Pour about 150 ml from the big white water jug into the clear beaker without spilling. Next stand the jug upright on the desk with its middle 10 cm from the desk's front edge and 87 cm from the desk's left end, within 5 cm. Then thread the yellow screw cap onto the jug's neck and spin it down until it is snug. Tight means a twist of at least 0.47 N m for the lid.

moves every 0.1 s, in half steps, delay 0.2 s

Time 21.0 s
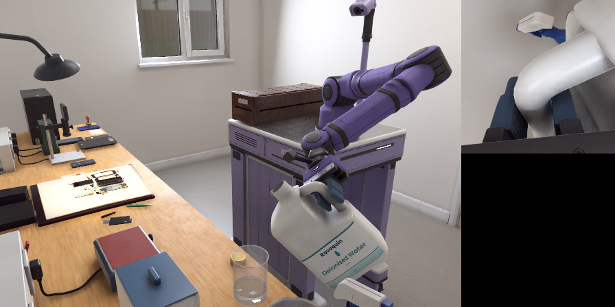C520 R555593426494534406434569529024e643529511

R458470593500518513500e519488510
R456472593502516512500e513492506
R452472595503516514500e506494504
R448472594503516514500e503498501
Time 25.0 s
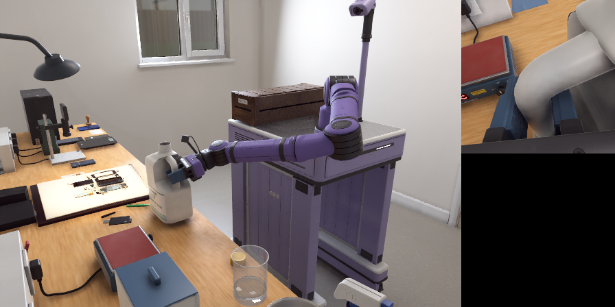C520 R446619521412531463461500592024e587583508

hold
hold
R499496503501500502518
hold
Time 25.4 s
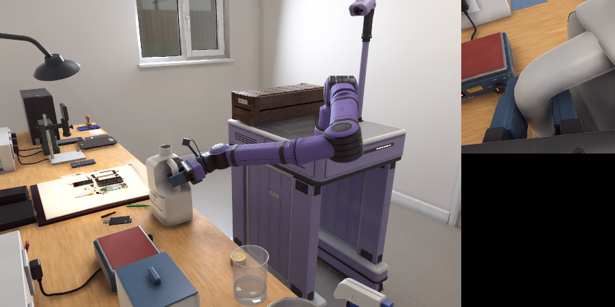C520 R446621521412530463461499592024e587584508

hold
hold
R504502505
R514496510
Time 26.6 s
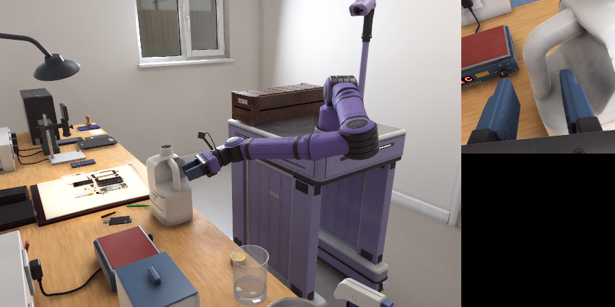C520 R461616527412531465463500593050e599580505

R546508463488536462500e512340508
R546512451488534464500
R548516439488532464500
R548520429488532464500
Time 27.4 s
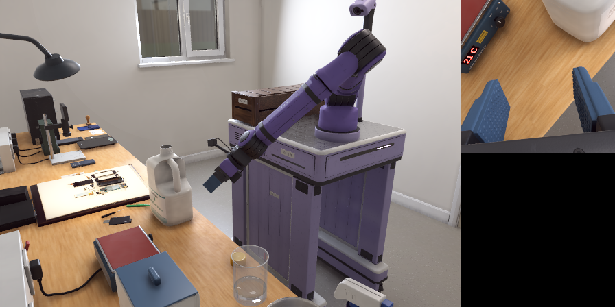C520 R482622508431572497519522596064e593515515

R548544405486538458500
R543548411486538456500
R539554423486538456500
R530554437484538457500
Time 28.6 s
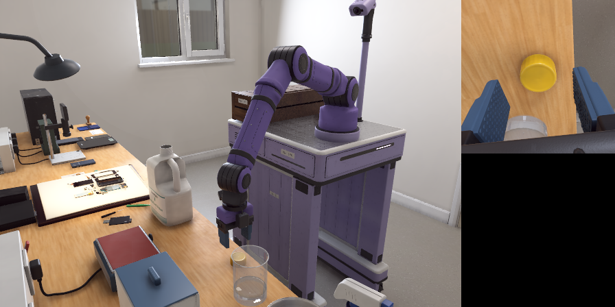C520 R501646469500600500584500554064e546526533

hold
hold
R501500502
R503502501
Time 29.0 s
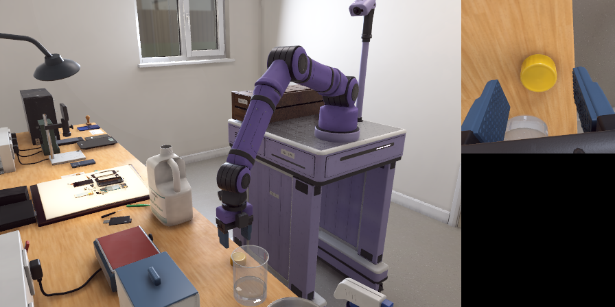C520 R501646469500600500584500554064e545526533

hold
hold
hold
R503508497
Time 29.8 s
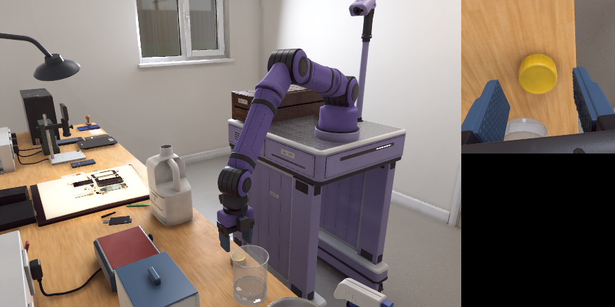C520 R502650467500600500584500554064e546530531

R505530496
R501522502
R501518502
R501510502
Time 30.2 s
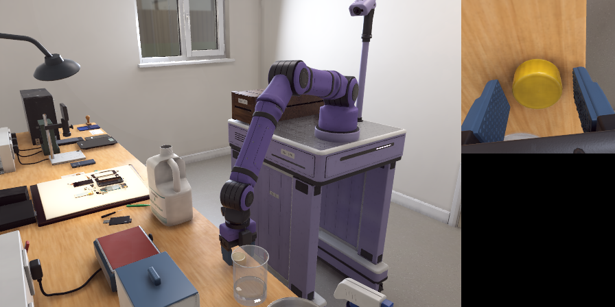C520 R503658465500600500584500554064e546538529

hold
hold
R501496502500500500460
R501496502500500500460
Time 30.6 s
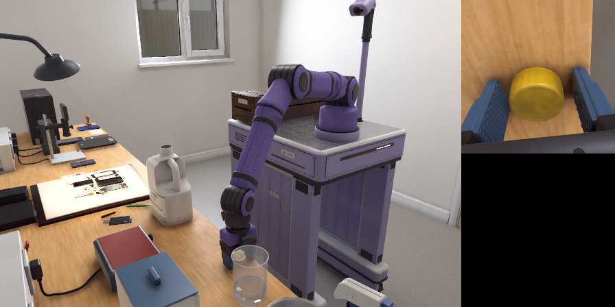C520 R504661465500600500584500554064e546540528

R501496502500500500460
R499496503500500500490
R499496503500500500490
R501498504500500500490
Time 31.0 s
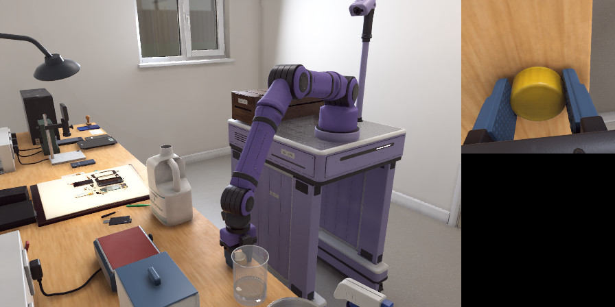C520 R504661465500600500584500554046e546540528

hold
R501496502
hold
hold
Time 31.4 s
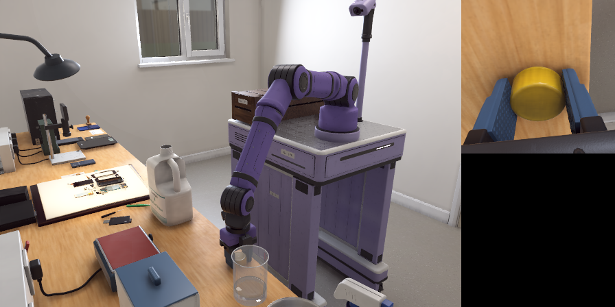C520 R504661465500600500584500554046e546540528

hold
hold
hold
R501496502
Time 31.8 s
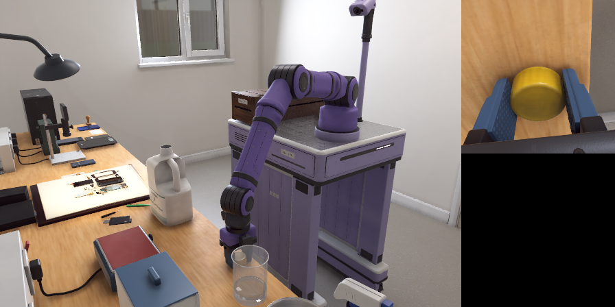C520 R504661465500600500584500554046e546540528

hold
hold
hold
R499482503
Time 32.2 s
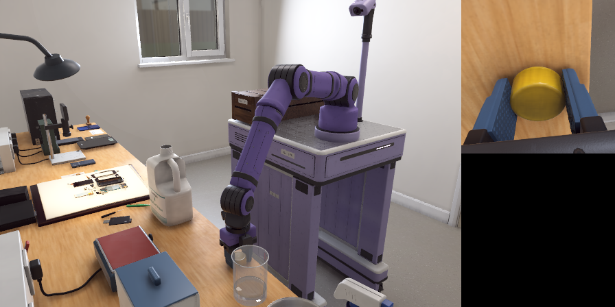C520 R504661465500600500584500554046e546540528

R498464505
R495440508
R492424512500498500500
R484404521500492500500
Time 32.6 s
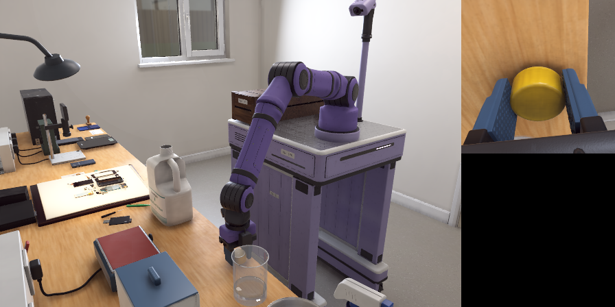C520 R503658465500600500584500554046e546537529

R477396530500484500500
R468394540500474500500
R466398545500468500500
R458402552500466500500
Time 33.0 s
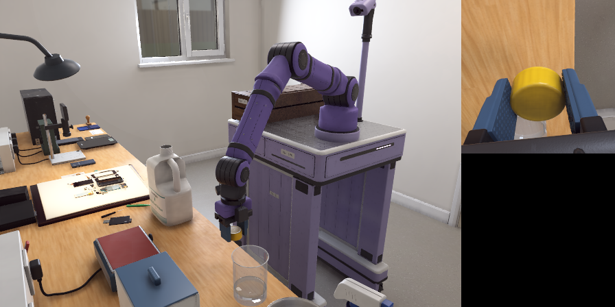C520 R500638469500600500580500559046e545522535

R455408556499466498500
R450414561499466498500
R448418567500466500500
R445424570500466500500
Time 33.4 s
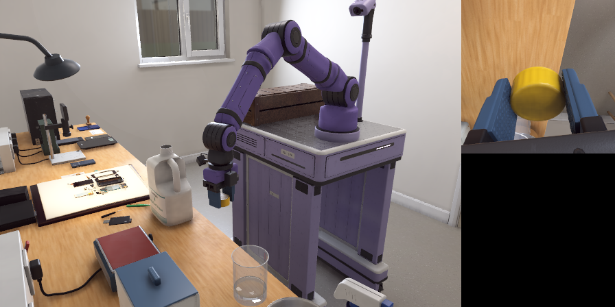C520 R491617480500600500563500578046e541507548

R441428571500466500500
R438434575500466500500
R439442576500466500500
R436446580500466500500
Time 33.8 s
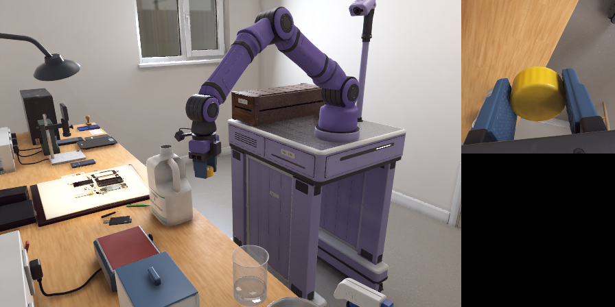C520 R478601495500600500540500592046e537497562

R433452583500466500500
R430458586500464500500
R432466586500464500500
R433476583500466500500
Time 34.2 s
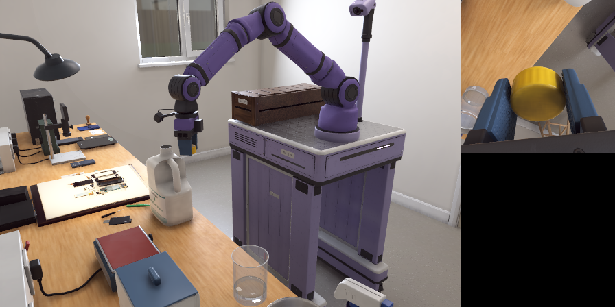C520 R464589512500600500515500599046e532493576

R441486576498468501500
R451494563498472501500
R461498551500478500500
R472500534500484500500
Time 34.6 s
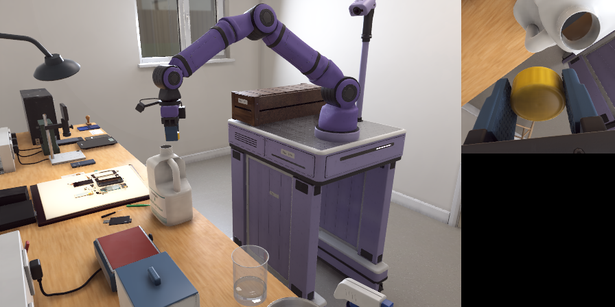C520 R449584529500600500489500599046e526494588

R480500527500490500500
R490500514500494500500
hold
hold
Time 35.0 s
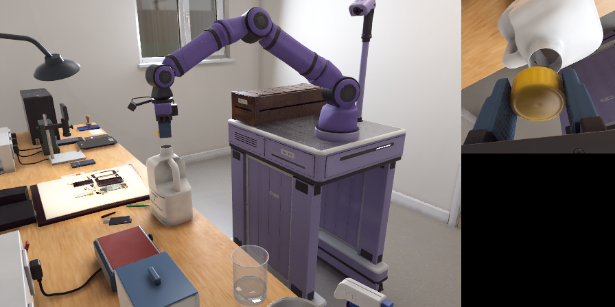C520 R442584537500600500475500597046e522496593

hold
hold
hold
hold
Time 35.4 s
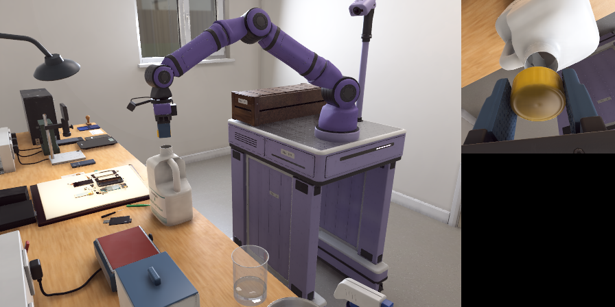C520 R442584538500600500475500597046e522497593

R503498501
hold
hold
hold
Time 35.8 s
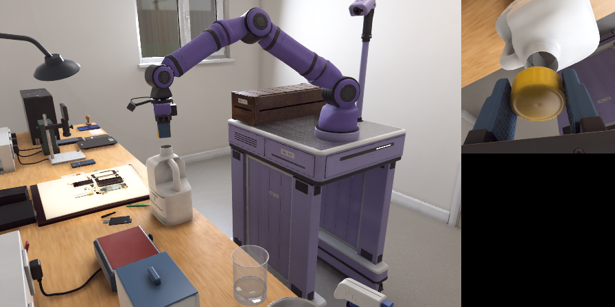C520 R442584538500600500475500597046e522497593

R502510506
R503524507
R503530507
R502530506
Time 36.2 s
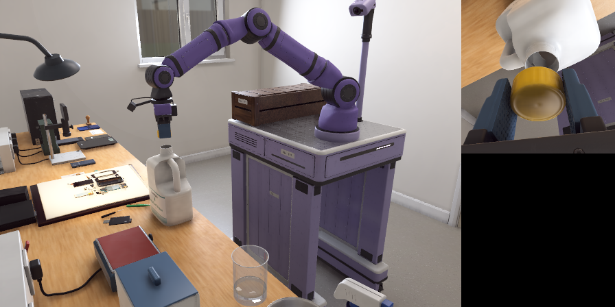C520 R442585538500600500475500597046e522497593

R502526506
R501518504
hold
R501500502
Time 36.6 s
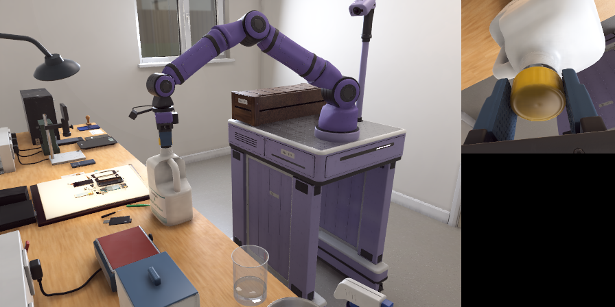C520 R442592539500600500474500597046e520499593

hold
hold
hold
R503500501
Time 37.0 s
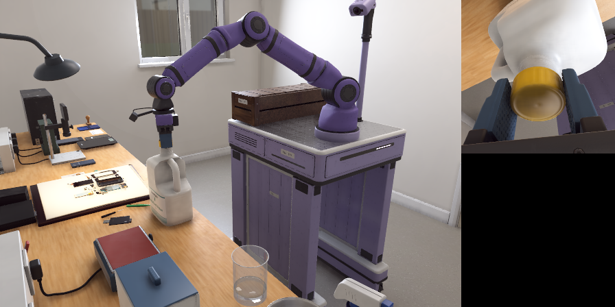C520 R442593539500600500475500597046e520500593

hold
R501502504
R501504504
R501506502
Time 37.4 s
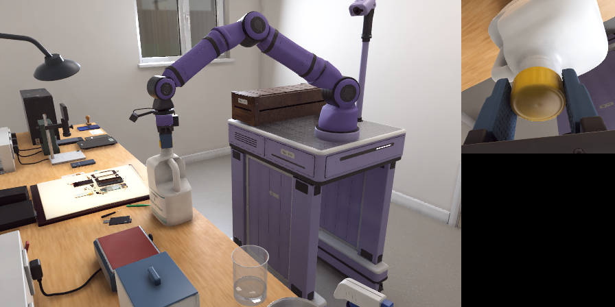C520 R442594539500600500475500597046e520500593

R501506502
hold
hold
hold
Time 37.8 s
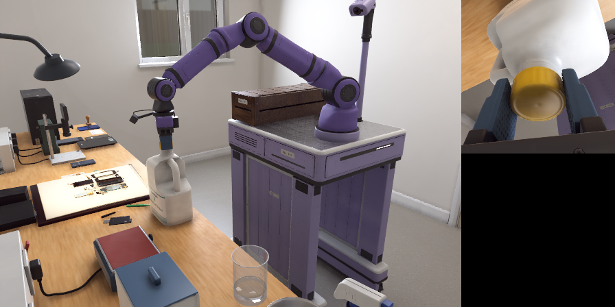C520 R442595539500600500475500597046e519500593

hold
R501504502
R501508502
R501510502
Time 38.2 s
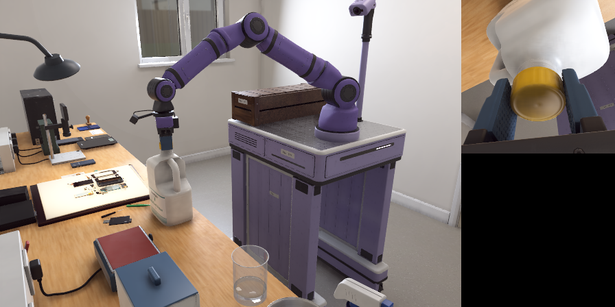C520 R442596539500600500475500597046e519500593

R501508502
R501506502
R503504501500504500500
R503504501498526501500
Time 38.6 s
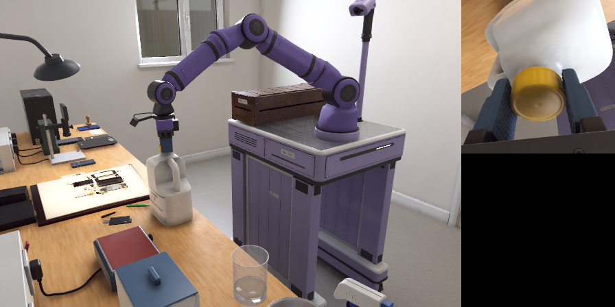C520 R442598539500600500475500597046e519502593

R503504501498552501500
R503506501499578498500
R503506501500594500500
R501508502500600500500
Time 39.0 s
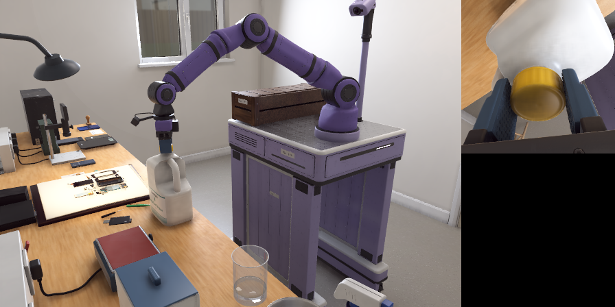C520 R442598539500600501494499600046e520501591

R501508502500602500500
R501510502500604500500
R501510502500604500500
R501512502500602500500
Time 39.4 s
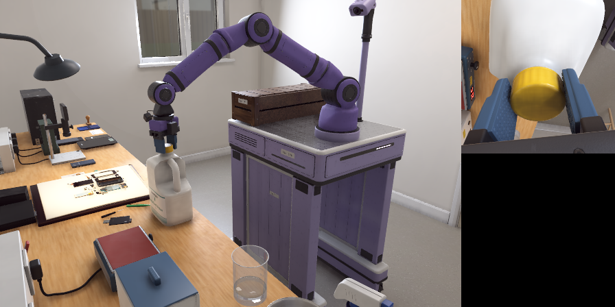C520 R442598539500600500563500578046e523500584

R501512502500602500500
R499514503500602500500
R499514503500604500500
R500516504502604499500
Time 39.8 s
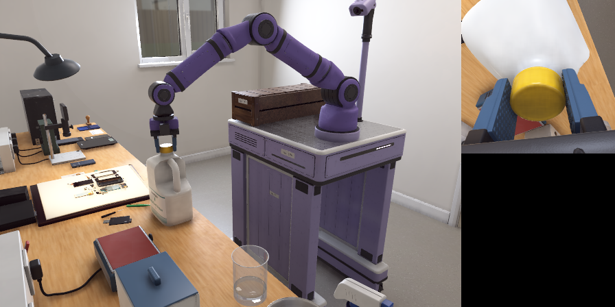C520 R442598538500600500599500512046e526500577

R500516504502604499500
R500518504500604500500
R500518504502602499500
R500520504502602499500
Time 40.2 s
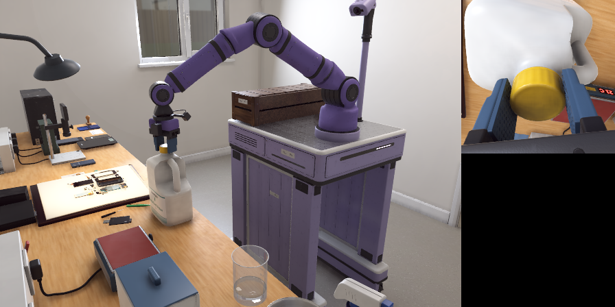C520 R442599538500600500579500439046e529501570

R500520506500604500500
R500520506502604499500
R500522506502604499500
R500522506500604500500
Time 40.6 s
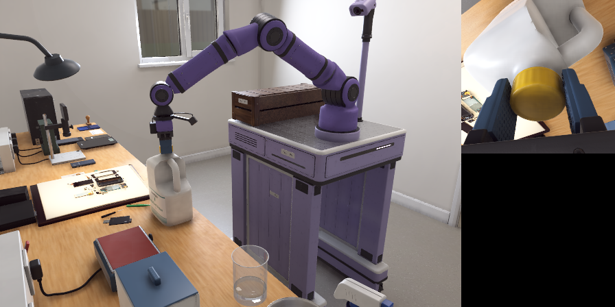C520 R442599538499600499514500401046e532503563

R500524506500602500500
R500524506501604497500
R500524506499600498500
R500522506500588500500
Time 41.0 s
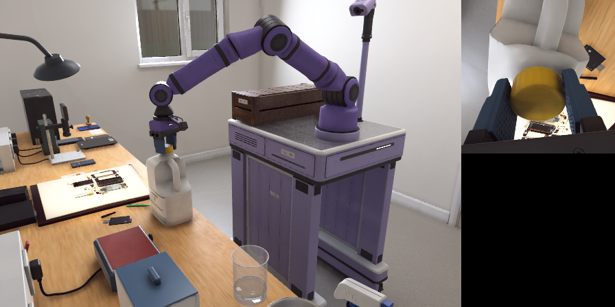C520 R442599539499600500441499419046e535506556

R502522506499570498500
R502522506499540498500
hold
hold
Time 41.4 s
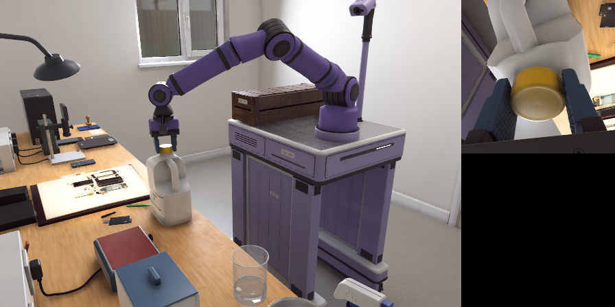C520 R442599539499600500405499469046e537509551

R504524505500524500500
R506524504500538500500
R505524502499528498500
R505524502
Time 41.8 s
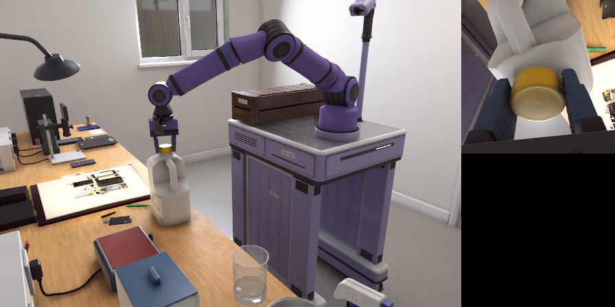C520 R442599539499600500402499479046e537509550

hold
hold
R503510503500504500500
R503500501500500500520
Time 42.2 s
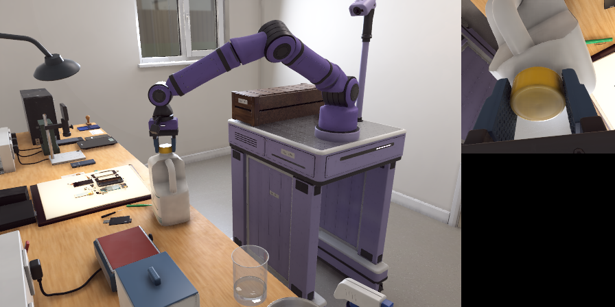C520 R442599539500600500401500489046e538510549

R503496501
hold
hold
R501496502
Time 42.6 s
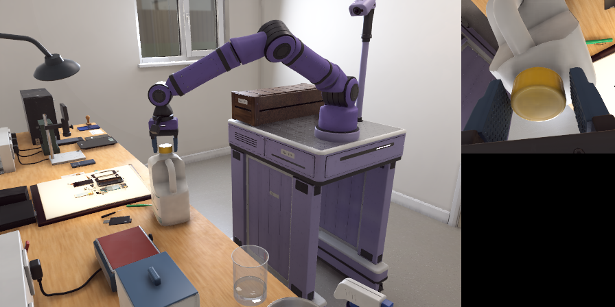C520 R442599539500600500401500488066e538510549

R501484502
R501470502
R503454503
R507444502499500503500
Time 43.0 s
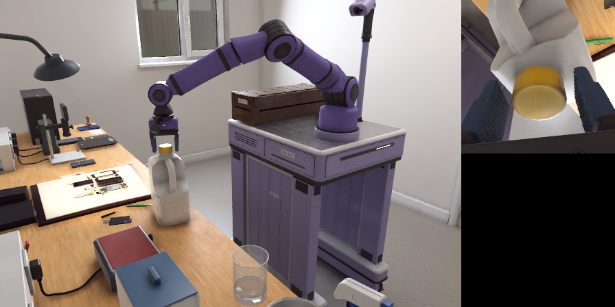C520 R442598539500600500401500489066e538509550

R523446500495500510500
R539456496492500518500
R553464493488500526500
R558472495487500528500
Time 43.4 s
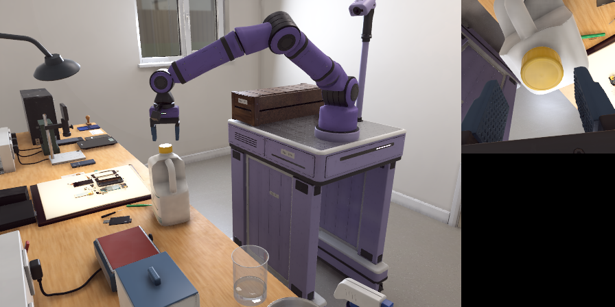C520 R444587539496600499401496489066e543501550

R556476496488500526500
R548480497491500521500
R535486497493500515500
R523490500495500510500
